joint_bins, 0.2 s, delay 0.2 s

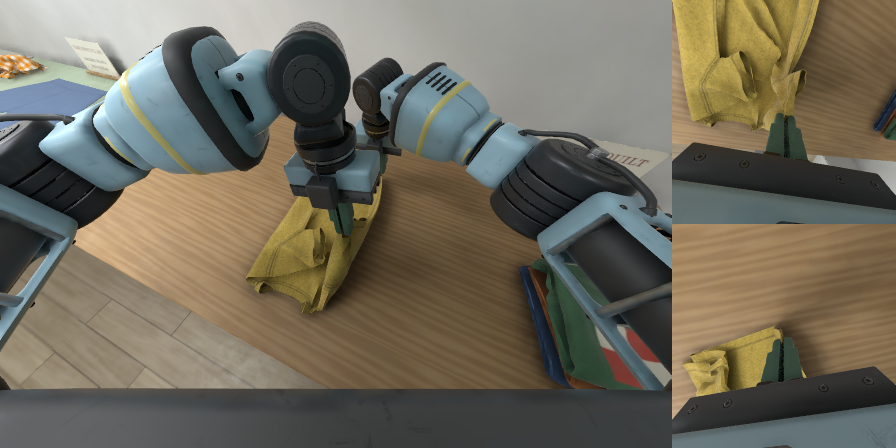R joints 117 6 -78 49 64 -96 66, 689 -115 858, 15 -19 -97, -43 -90 11, 3. L joints 120 16 -74 103 97 -96 68, 432 -12 944, -8 -17 -98, -34 -92 19, 3. Torso joints 333. Base. Head 0 52. Camera 213 0 1226, 62 0 -79, 0 -100 0

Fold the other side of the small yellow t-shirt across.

129 118 126 114 126 129 124 12 122 139 132 129 129 129 104 13 128 128 128 128 128 128
